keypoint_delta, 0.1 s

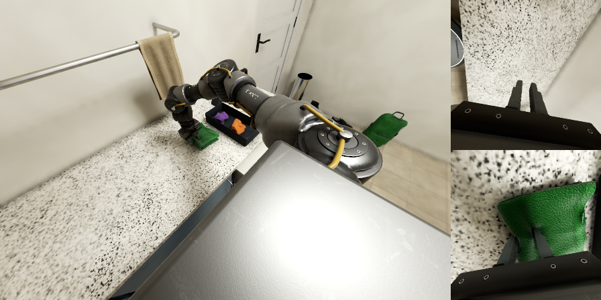R -171 634 564, 9 99 10, 66 -14 74, 34. L -500 390 -21, -23 87 44, -73 -46 51, 16. Base. Head -48 52. Camera 907, 0 79 61, 100 0 0

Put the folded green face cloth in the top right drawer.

R504502504505499506494501494 L500500501 B500500500 E501500
